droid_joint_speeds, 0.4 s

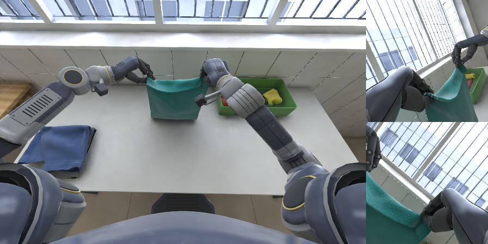R joints 45 46 -72 122 8 -63 39, 533 -79 1132, 60 18 -78, 75 23 62, 0, tips 12 46 122, 21 48 125, 2 50 126, -13 47 121, -27 49 109. L joints 69 75 -88 100 130 -29 -41, 527 124 1132, 25 -63 -74, -61 48 -62, 0, tips 16 -37 125, 21 -49 125, 2 -48 126, -13 -47 122, -27 -49 109. Torso joints 641. Base. Head 0 58. Camera 103 1 1488, 53 0 -85, 0 -100 0

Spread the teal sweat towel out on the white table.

[0.07, -0.09, -0.09, 0.06, -0.05, -0.01, -0.01, 1.00, 0.000, 0.000, 0.000, 0.000, 0.000, 0.000, 0.000, 0.000, 0.000, 0.000, 0.000, 0.000, 0.000, 0.000, 0.000, 0.07, 0.00, -0.09, 0.09, -0.04, 0.06, 0.03, 1.00, 0.000, 0.000, 0.000, 0.000, 0.000, 0.000, 0.000, 0.000, 0.000, 0.000, 0.000, 0.000, 0.000, 0.000, 0.000, -0.001, 0.000, 0.000, 0.000, 0.00, 0.00]
